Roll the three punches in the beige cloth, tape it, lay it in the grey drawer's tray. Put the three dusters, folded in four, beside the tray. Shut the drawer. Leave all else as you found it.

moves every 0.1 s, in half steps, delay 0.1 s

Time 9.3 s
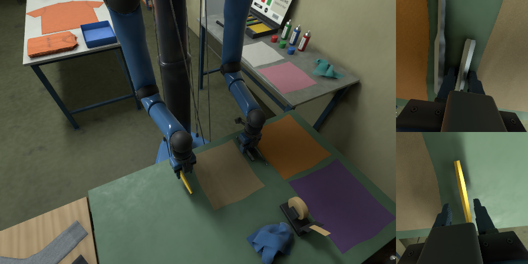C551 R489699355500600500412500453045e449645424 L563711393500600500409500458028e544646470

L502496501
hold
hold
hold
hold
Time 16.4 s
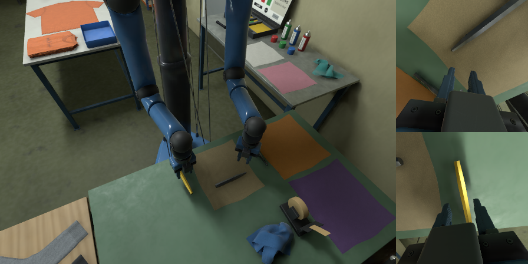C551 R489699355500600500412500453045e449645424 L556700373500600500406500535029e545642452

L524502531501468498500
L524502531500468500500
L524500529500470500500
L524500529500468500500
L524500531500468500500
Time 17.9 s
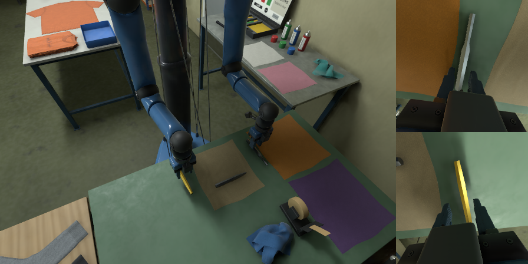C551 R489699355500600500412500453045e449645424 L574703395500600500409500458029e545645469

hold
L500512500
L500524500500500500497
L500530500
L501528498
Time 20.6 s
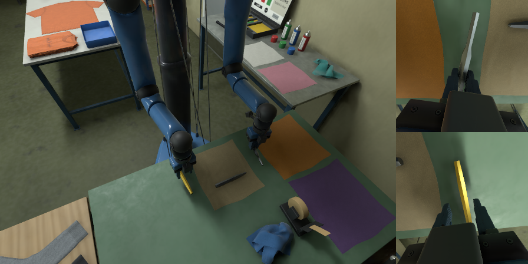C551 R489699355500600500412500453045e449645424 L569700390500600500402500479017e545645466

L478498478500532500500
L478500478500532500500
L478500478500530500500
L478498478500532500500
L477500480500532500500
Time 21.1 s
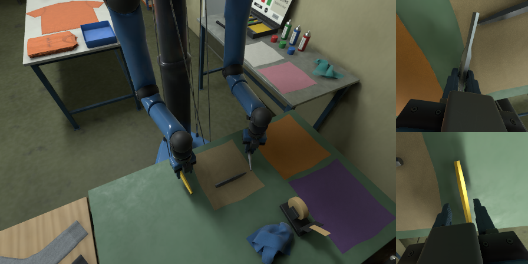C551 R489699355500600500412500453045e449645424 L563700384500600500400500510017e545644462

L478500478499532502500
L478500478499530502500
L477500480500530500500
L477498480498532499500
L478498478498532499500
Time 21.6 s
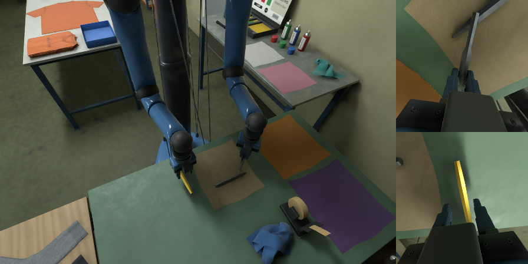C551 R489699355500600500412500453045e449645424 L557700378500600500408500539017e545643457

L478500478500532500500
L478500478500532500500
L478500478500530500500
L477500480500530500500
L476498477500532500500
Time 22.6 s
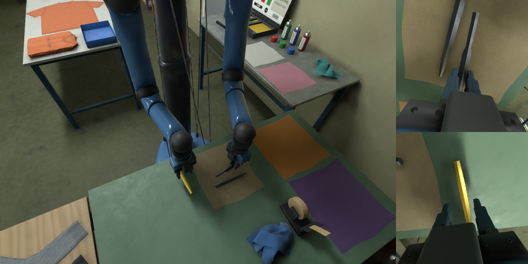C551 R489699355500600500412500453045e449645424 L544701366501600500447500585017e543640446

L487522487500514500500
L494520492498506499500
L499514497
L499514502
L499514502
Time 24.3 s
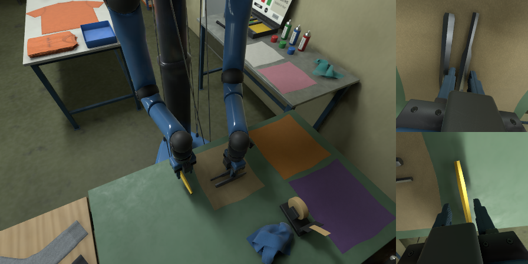C551 R489699355500600500412500453045e449645424 L541709363500600500458500591026e542639442

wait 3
R497512501500500500497 L500482500
R497526503 L502466501
R496532505 L517458499
R496532505500500500494 L536458499500500500506
R497532503 L558470498
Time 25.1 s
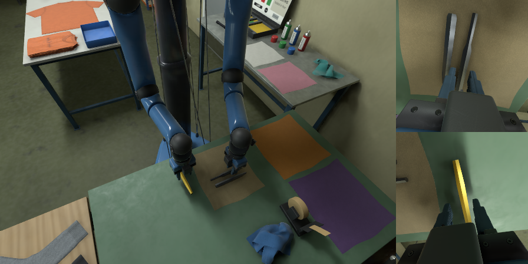C551 R488704355500600501412500453042e448645424 L543703363500600499458501591026e542639443

R497530503 L573484496502500501509
R499518504 L580490494
R500506500500500500464 L580492494501500498506
L580490494
L579490496500500500504
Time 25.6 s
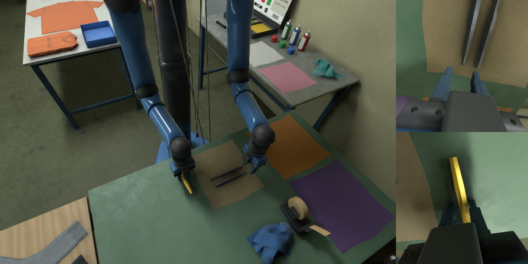C551 R488710356500600501412500453023e448645425 L562698361500600500458500591039e548638440

L579490496
L577490496
L563490495
L543494497
L521496499
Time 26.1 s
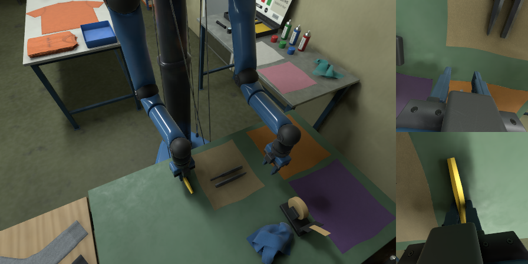C551 R488710356500600501412500453017e448645425 L582696360500600500458500591043e556634435

L506498502501500498503
hold
hold
hold
hold
L500500500
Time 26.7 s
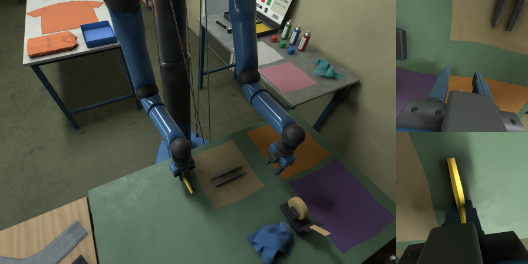C551 R488710356500600501412500453017e448645425 L585696360500600500458500591046e557634435

hold
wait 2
R499482502
R502464501
R511456499500494500500
R518456497500486500500
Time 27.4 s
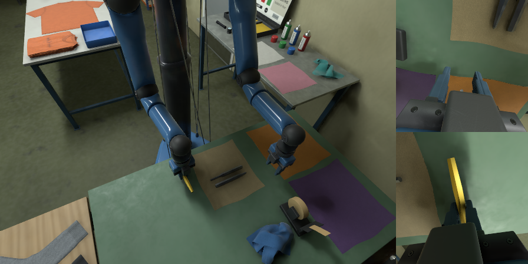C551 R488705356500600501412500452017e448645425 L585696360500600500458500591046e557634435

R525468495500478500500
R532482493500472500500
R536490493500470500500
R536492493500470500500
R536494493499470497500
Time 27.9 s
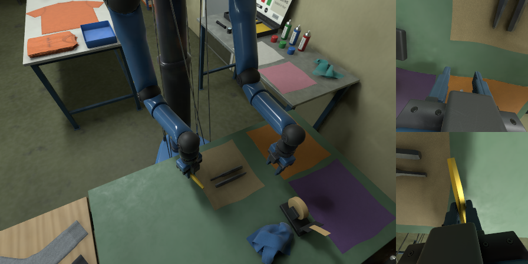C551 R496700354500600501426500433017e451645421 L585696360500600500458500591046e557634435

R538496493499470497500
R540498492500468500500
R539498492500468500500
R539498492500470500500
R540500494500470500500
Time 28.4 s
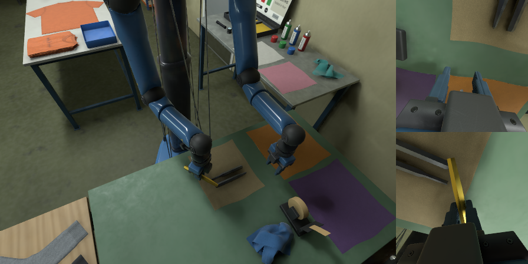C551 R507699352500600501449501414017e457643415 L585696360500600500458500591046e557634435

R540500494500470500500
R539498492498470499500
R539498492498470499500
R540498494501470498500
R538498493501470498500
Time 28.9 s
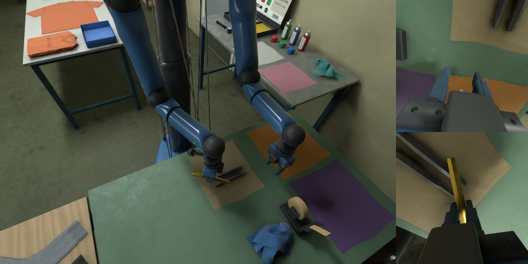C551 R517700350500600500476500403017e464641410 L585696360500600500458500591046e557634435

R539498492500470500500
R540498492500470500500
R540498494500470500500
R538498493498470499500
R539498492498470499500
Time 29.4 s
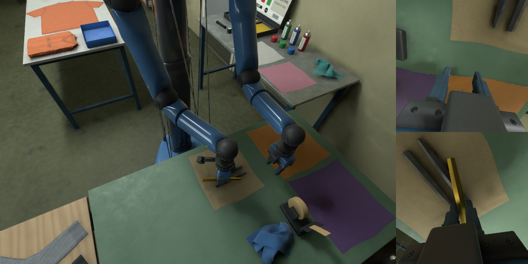C551 R528700348500600501505501400017e471637404 L585696360500600500458500591046e557634435

R539498492500470500500
R540498494500468500500
R538498493501468498500
R539500492501472498500
R532510493500480500500
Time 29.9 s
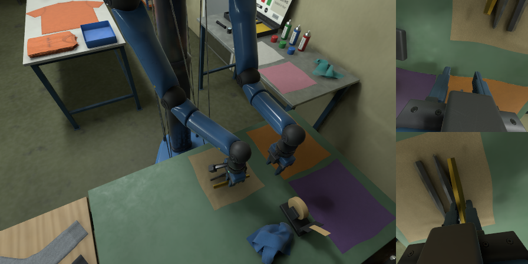C551 R539701345500600501534501406017e480631399 L585696360500600500458500591046e557634435

R522520497498486499500
R509520499
R503516499500498500500
R500512500
R498512499
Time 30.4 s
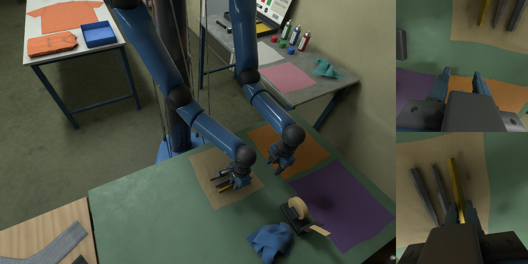C551 R543706344500600500542500409017e485627396 L585696360500600500458500591046e557634435

R497514501
R500512500
hold
hold
hold
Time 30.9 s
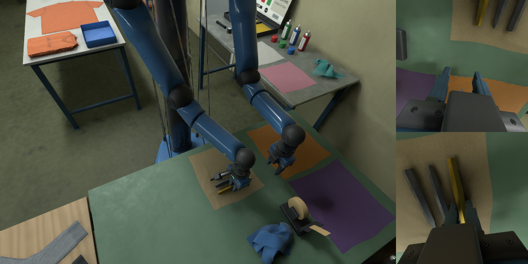C551 R543709344500600500542500409017e486626395 L585696360500600500458500591046e557634435

R499500502500500500510
R499500502500500500509
hold
R500496500
hold
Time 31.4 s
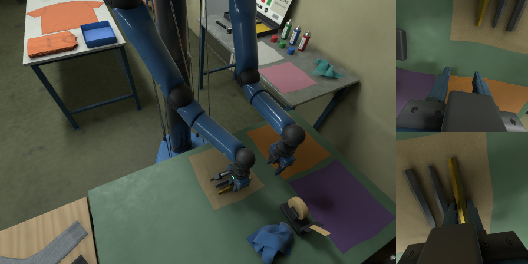C551 R543709344500600500542500409027e486626395 L585696360500600500458500591046e557634435

hold
hold
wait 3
R500490500
R499480502500500500512
R498474508
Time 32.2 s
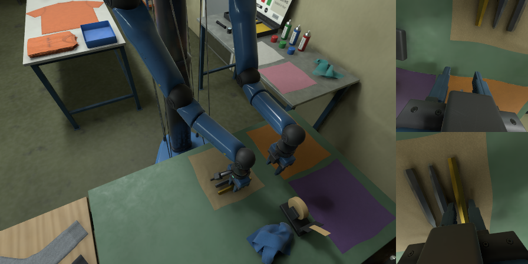C551 R543708344500600501542500409026e486626395 L585696360500600500458500591046e557634435

R497472516500500500540
R498480527500500500540
R496492537500500500540
R497498535500500500540
R498498527500500500540
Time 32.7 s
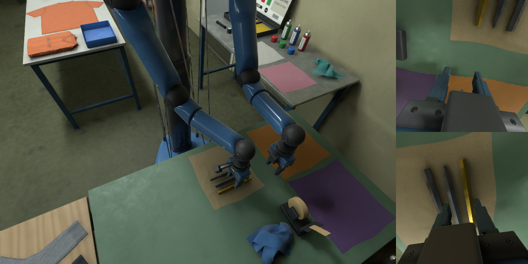C551 R542703350500600500542500409053e482631400 L585696360500600500458500591046e557634435

R498500514500500500528
hold
R500500500
hold
hold
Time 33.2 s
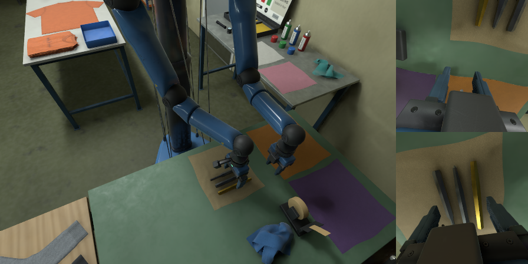C551 R542703353500600500542500409094e480633403 L585696360500600500458500591046e557634435

hold
R500506500
R500514500
R500518500
R500518500
R499518502
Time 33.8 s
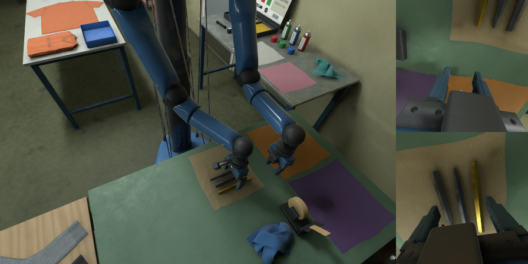C551 R542706353500600500542500409094e481632403 L585696360500600500458500591046e557634435

R500516500
hold
R500502500
R499500502500500500496
hold
hold
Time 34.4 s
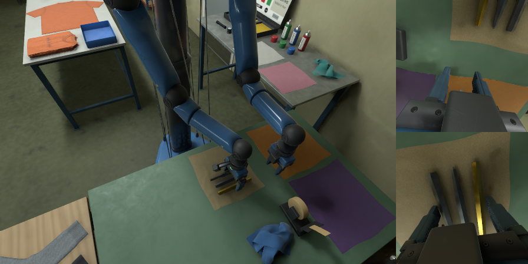C551 R542709353500600500542500409094e481632402 L585696360500600500458500591046e557634435

hold
R499500502500500500496
hold
R499500502500500500496
hold
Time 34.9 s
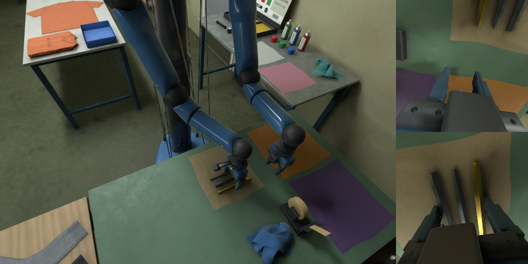C551 R542709354500600500542500409086e481632402 L585696360500600500458500591046e557634435

R500498500500500500496
R499498502
R499498502500500500496
R499500502
R500500500500500500496
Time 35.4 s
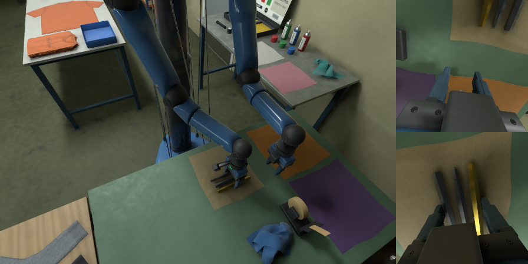C551 R542709354500600500542500409074e481632403 L585696360500600500458500591046e557634435

hold
R499498502500500500497
hold
R499500502500500500496
R499500502
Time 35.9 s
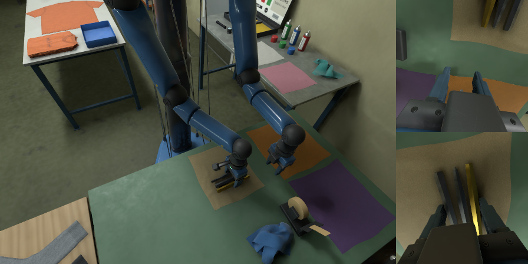C551 R542709354500600500542500409068e481632403 L585696360500600500458500591046e557634435

R499500502500500500497
hold
R499500502500500500496
hold
R497498501500500500497
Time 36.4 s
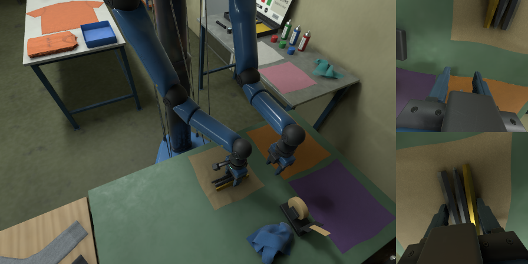C551 R542709354500600500542500409057e481632403 L585696360500600500458500591046e557634435

hold
hold
R499500502
hold
hold
R498500506
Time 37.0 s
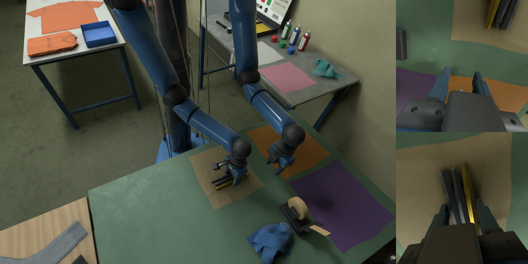C551 R542709354500600500542500409054e481633403 L585696360500600500458500591046e557634435

R495500509
R494500511
R494500511
R494500511
R494500511
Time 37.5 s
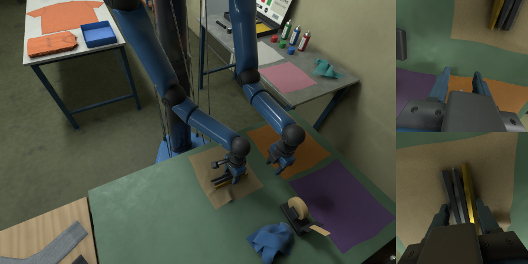C551 R541709356500600500542500409055e479634405 L585696360500600500458500591046e557634435

hold
hold
hold
R499500502500500500511 L498500499498494499500
R499496502 L496500499498488499500
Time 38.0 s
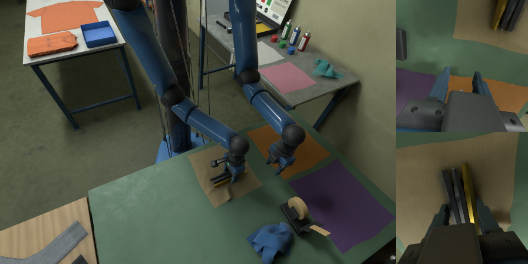C551 R540709357500600500542500409055e478635406 L585696360500600500458500591046e557634435

R499482502 L496498499500480500500
R500468500500502500504 L494498498500474500500
R498464493500508500500 L492500498500474500500
R495468488502516501500 L492500498500474500500
R492480485502526501500 L492500498500472500500
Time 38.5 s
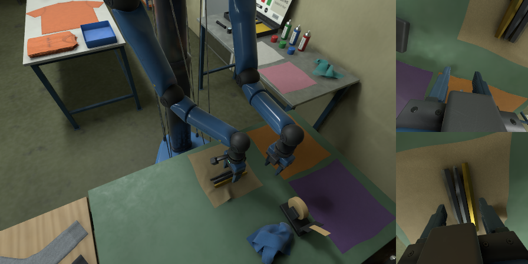C551 R540704357500600500540500408065e477635406 L584696359501600500441500581046e557634435

R491492482500530500496 L493500496500472500500
R492498480500530500500 L490502492499472502500
R492498480500532500500 L488504492499474502500
R491498482500532500500 L488504492500474500500
R491498482500530500496 L487504489500472500500
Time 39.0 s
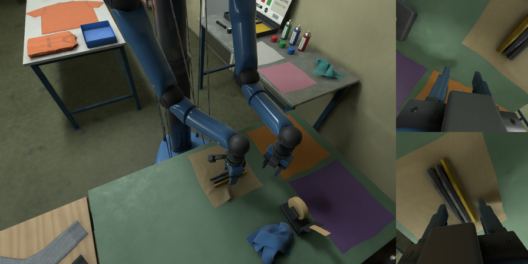C551 R538701352500600500513500401061e477634404 L582696358500600500422500563046e556633434

R489498482500530500500 L487504489500472500500
R489498482500532500500 L487504489500474500500
R491498482500532500500 L486506491500474500500
R492496480500530500497 L486506491500472500500
R492496480500530500500 L489504490500472500500
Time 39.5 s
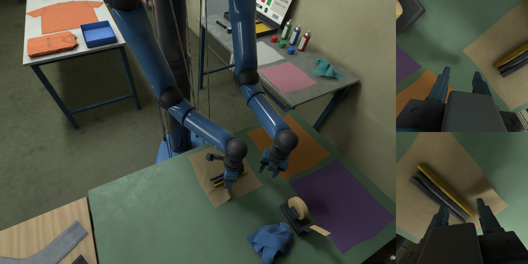C551 R535701347501600501484501401057e477634402 L578698355500600500409500541046e555632431

R491496482499532502500 L489504490500474500500
R491498482499532502500 L487504489500474500500
R489498482500530500496 L486504491500472500500
R489498482500530500500 L486504491498472499500
R492498480500530500500 L486506491498474499500
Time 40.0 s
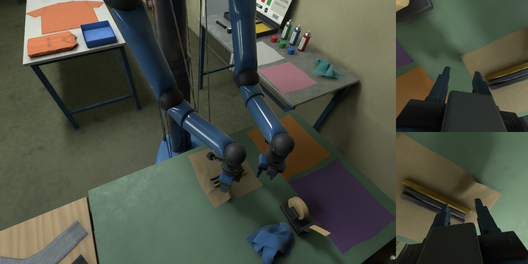C551 R533700342500600500455500411050e477632399 L574699352500600500401500516046e554631429

R492496480500532500500 L486506491500474500500
R491496482500532500497 L489504490500472500500
R491498482500530500500 L489504490500472500500
R491498482500530500500 L487504489500474500500
R489498482500530500500 L487504489500474500500
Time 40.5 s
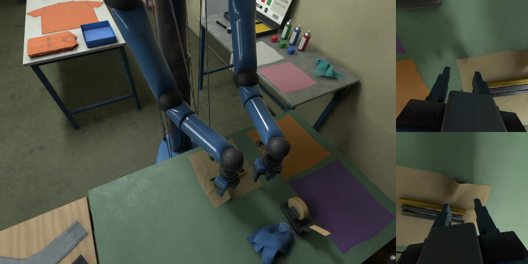C551 R530699337500600501431500428047e477631396 L571701350501600500401501489046e553630427

R492498480500532500500 L486506491500472500500
R499506479500532500500 L486504491499472502500
R506514477500530500497 L489504490499474502500
R507514479500524500500 L492504491500480500500
R505510485500516500500 L493502496500486500500
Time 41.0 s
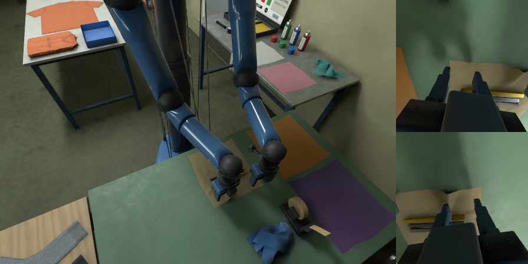C551 R529701331500600501413501451047e478628391 L567702347500600500407500464046e552628424

R502504492498508499500 L494500498500492500500
hold
R499500502500500500500
R499500502
hold
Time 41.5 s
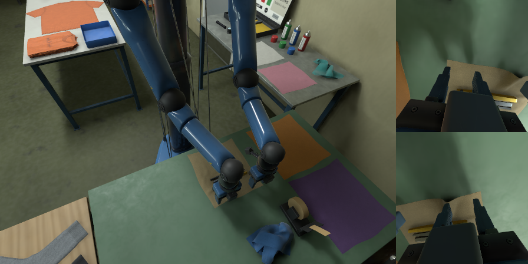C551 R530702329500600500409501458044e480626389 L566703346500600500409500458046e552627423

hold
R497510497 L503510499500500500497
R493518496500500500496 L504518499498500499494
R492522493 L507520498
R494522492500500500494 L506520500500500500492
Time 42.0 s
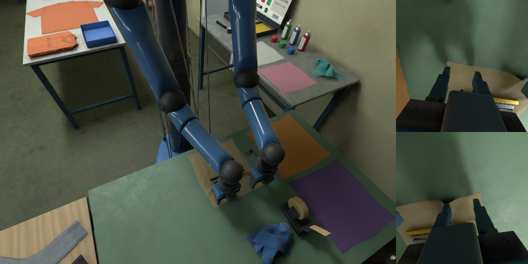C551 R529704329500600501409501458044e480626388 L567705346500600500409500458046e552627422

R494522492 L505520497
R494520494 L504520499
R497512497 L503510499
hold
hold
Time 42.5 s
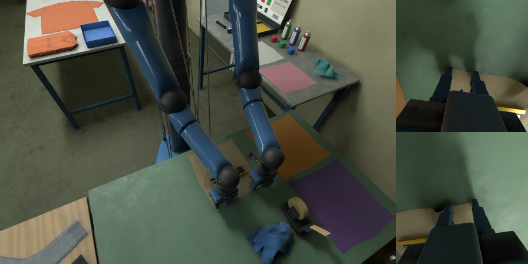C551 R528710327500600501409501458038e481623385 L568710345500600500409500458038e553625420

L499500502
hold
hold
hold
R500500500 L500500500
R500502500 L500502500
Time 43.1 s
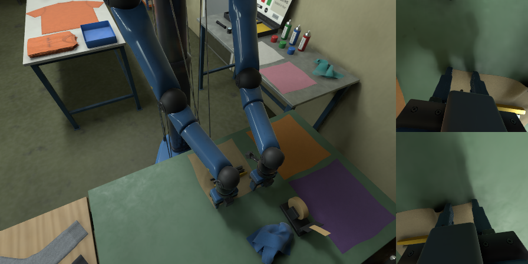C551 R528710327500600501409501458038e481623385 L568710345500600500409500458038e553625420

R500504500 L500502500
R500506500 L499502502
R500508500 L499502502
L500504500
hold
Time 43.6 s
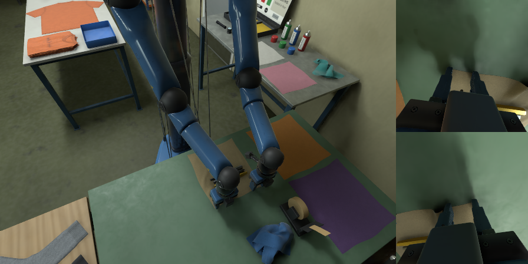C551 R528710327500600500409500458038e482622384 L568710346500600500409500458038e553624419

R497506501 L501504498
R499506502500500500493 L501504498500500500494
R501506503 L499506497
R503508503500500500490 L496506499500500500490
R503508503 L496504499
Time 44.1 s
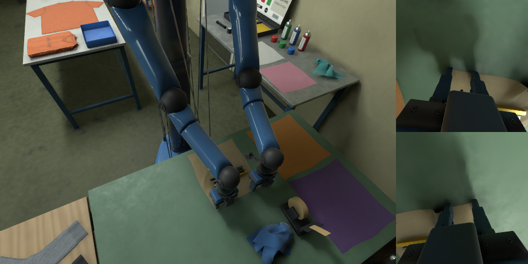C551 R528710327500600500409500458038e482622385 L568710345500600500409500458038e553624419

R503508503503500499493 L496504499500500500490
R503508503 L497506497500500500494
R503508503500500500496 L497506497500500500490
R503506503 L496506499502500501496
R503506503500500500495 L496504499502500501497
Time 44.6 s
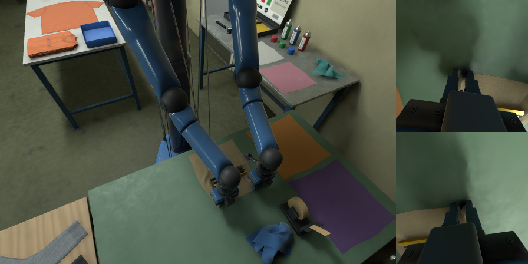C551 R529710327500600500409500458018e482622385 L567710345501600499409500458016e553624418

R505506504 L494504498
R503508503502500501496 L494506498500500500492
R503508503 L494506498500500500492
R503506503501502498497 L496504499500500500497
R503508503 L497506497
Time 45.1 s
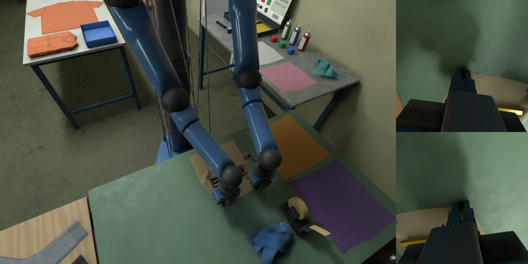C551 R530710328500600500409500458009e483621384 L566710344500600500409500458006e553623418

R501508503500500500495 L497506497
R503508503 L496504499
L496506499
hold
hold
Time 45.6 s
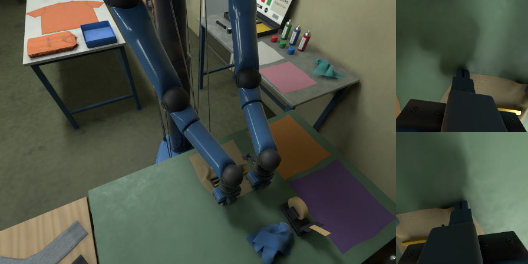C551 R531710328500600500409500458002e483621385 L565710344500600500409500458002e552623417

hold
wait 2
R501498504502500501500 L499498502
R498486508 L498488506
R496468511497500497500 L498476506498502499500
R491458520491500495500 L495470509496502499500
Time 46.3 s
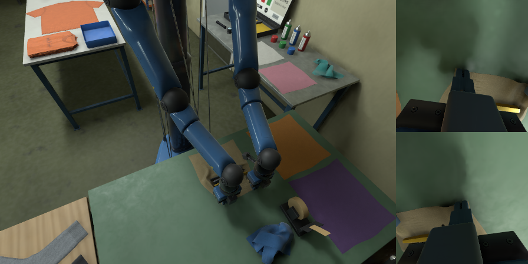C551 R531708329500600500409500458002e482623386 L565709344500600500409500458002e552624419

R487462527485500493500 L493468516492500498500
R486468529482500492500 L492468518489500496500
R487476527482500492500 L491474520487500494500
R488482525482500492500 L491480522485500493500
R488490523482500492500 L488484523484500493500
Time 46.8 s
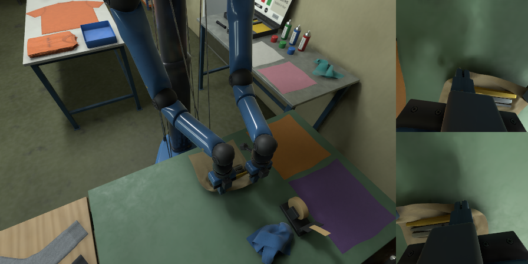C551 R527699336507599485409501458002e471636402 L563701349504599491409500458002e549633431

R489494522482500492500 L488486523482500492500
R491494520482500492500 L488490525482500490500
R493496516482500492500 L488492525480500489500
R493500515482500490500 L491494522478500491500
R494502513480500489500 L493498516480500491500
